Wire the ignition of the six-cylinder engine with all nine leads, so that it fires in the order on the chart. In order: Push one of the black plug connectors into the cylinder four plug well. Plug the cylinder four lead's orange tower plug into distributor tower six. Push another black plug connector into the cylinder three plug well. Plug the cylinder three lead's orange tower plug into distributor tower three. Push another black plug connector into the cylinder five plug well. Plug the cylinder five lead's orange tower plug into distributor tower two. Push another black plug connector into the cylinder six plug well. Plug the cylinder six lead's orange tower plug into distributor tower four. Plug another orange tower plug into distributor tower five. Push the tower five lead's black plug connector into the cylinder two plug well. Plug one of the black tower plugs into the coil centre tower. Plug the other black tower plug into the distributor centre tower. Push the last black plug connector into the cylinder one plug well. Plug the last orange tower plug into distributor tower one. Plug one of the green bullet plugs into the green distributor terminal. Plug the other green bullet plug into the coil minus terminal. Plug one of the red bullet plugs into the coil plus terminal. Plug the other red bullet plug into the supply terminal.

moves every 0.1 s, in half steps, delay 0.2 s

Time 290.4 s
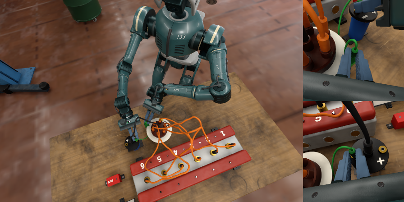C565 R465698285526563426406498465010e442685397 L478702310458554427413500549011e565643326

R498500501
R500496500
hold
hold
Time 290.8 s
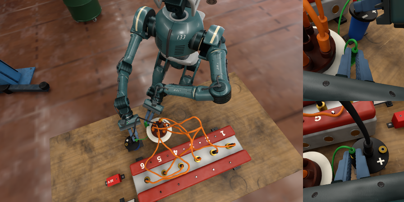C565 R465698285526565428406498465010e442684396 L478702310458554427413500550011e565643326

R498500501 L500516500
R498504501 L500528500
R498506501 L500534500
L500538500
